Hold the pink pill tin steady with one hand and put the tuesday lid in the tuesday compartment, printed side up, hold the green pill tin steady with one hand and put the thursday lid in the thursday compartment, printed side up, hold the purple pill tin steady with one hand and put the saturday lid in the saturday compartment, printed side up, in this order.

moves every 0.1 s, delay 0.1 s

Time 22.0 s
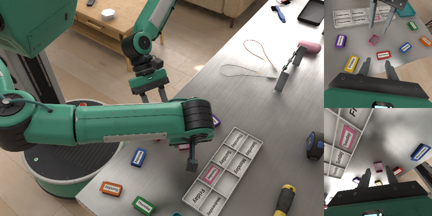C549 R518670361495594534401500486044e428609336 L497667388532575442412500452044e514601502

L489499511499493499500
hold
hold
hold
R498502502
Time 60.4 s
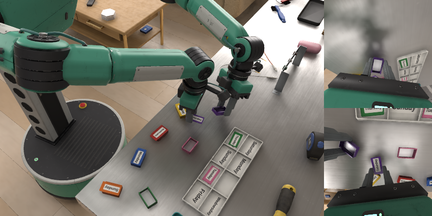C549 R525674388500600500459500409027e443588354 L550676395478594473541483410030e508612486

R499494500
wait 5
R499499501
hold
hold
R502498493501505501500
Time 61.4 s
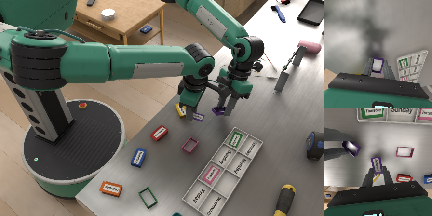C549 R524672388500600500459500409027e443586354 L550676395478594473541483410030e508612486

R507498482503512502500
R512498467506522502500
R516498455509529503500
R519497449510533502500
R520497450510534501500
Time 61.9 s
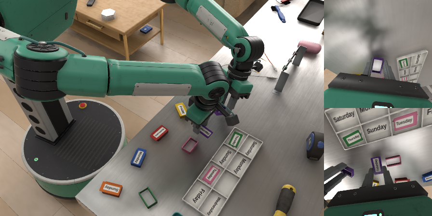C549 R531671372498599512429506430027e443591352 L550676395478594473541483410030e508612486

R521497458510534500500
R524497469510534499500
R528497484510534497500
R531497497509534495500
R533497509508534494500
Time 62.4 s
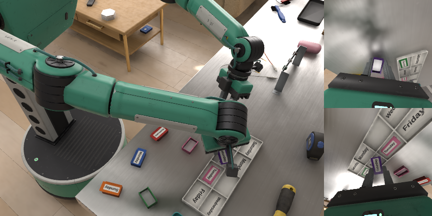C549 R545670354513595529402516490027e447603356 L550676395478594473541484410030e508612486

R535497518508533493500
R536497522507532492500
R534497523505531492500
R526497519503524493500
R516497513502515495500
